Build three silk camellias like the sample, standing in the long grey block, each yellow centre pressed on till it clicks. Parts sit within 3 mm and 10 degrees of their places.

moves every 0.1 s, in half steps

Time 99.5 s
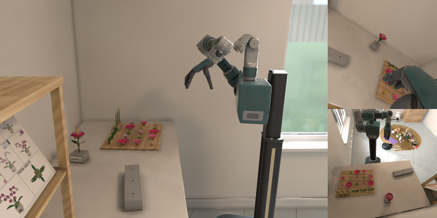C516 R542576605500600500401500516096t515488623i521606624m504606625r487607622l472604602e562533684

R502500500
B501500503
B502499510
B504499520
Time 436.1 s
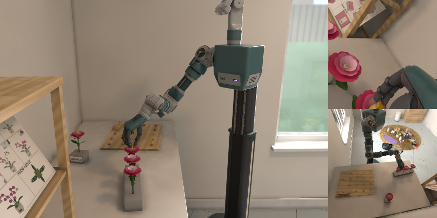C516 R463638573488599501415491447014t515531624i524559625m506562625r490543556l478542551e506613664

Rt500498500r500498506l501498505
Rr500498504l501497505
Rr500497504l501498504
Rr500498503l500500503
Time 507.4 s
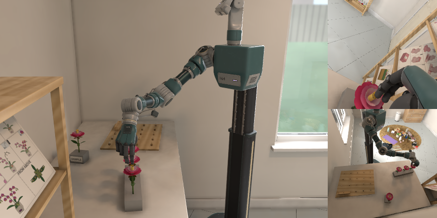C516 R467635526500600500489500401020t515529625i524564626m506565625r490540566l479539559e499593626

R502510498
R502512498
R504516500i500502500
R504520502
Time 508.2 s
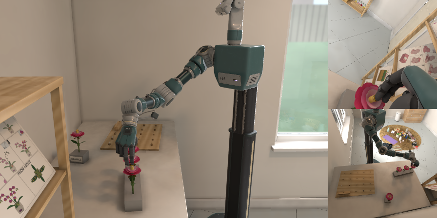C516 R467636525500600498489498401018t515529625i523559623m506565625r490540566l479539559e500593626

R504524504i502510503
Ri502511503
Ri502511503
Ri502511503
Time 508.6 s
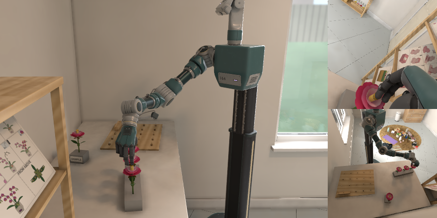C516 R467636525500600498489498401019t515529625i524562624m506565625r490540566l479539559e500593625

Ri502511503
hold
Ri501511504
R504526504
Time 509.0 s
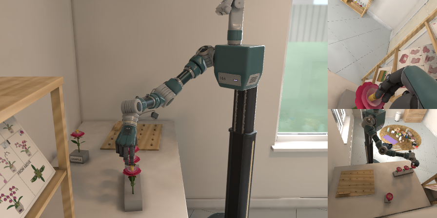C516 R467636525500600498489498401019t515529625i524563625m506565625r490540566l479539559e500593625

R504528504
R504532504i502511503
Ri502512502
R503534506
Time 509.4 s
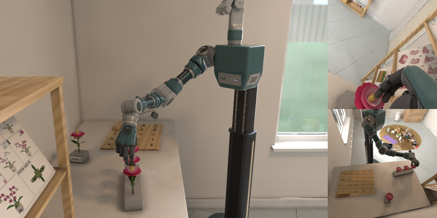C516 R467636525500600497489497401020t515529625i524564626m506565625r490540566l479539559e500593625

hold
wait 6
R503530506
R503520506
R503512506
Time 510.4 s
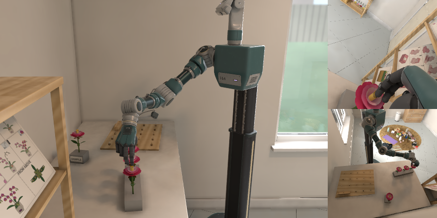C516 R467636525500600498489498401021t515529625i524566626m506565625r490540566l479539559e500593626

R504506504i501508502
R504504502i501507501
R504502502
Ri500505501
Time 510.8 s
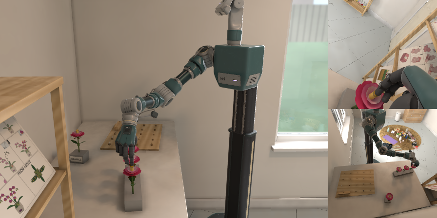C516 R467635526500600499489500401023t515529625i525570627m506565625r490540566l479539559e499593626

Ri500503500
R504500502i500501500
Ri500499500
Ri500498500
R504502500i499497499
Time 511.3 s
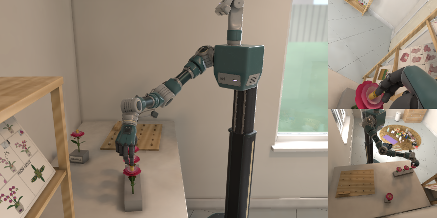C516 R467635526500600500489500401023t515529625i524569627m506565625r490540566l479539559e499593626

Ri499497499
Ri500497499
Ri500497500
Ri500498500
